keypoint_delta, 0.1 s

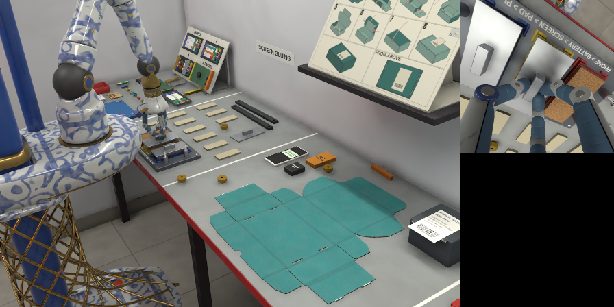R -308 749 1600, 0 100 -1, -50 1 87, 11, tips 0 -19 147, 9 7 144, -8 6 144. Base. Camera 808, -3 47 88, 100 7 0

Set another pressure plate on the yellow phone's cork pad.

R498505506499499499511501480t500508497i500496499m501494498 B500500500
